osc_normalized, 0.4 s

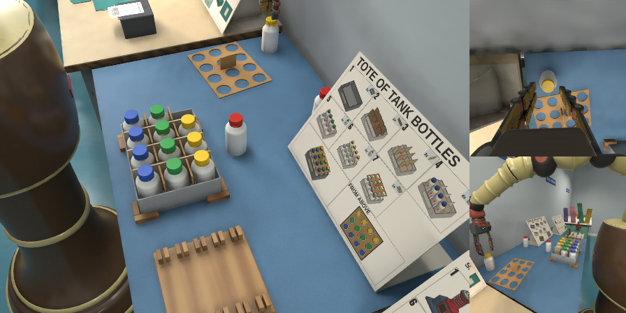R 826 218 151, 1 0 -100, -1 -100 0, 53. Base. Camera 322 -855 777, 22 63 -75, 94 -34 0

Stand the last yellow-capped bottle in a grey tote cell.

[0.006, -0.006, -0.151, -0.005, -0.002, 0.000, 0.64, 0.000, 0.000, 0.000]
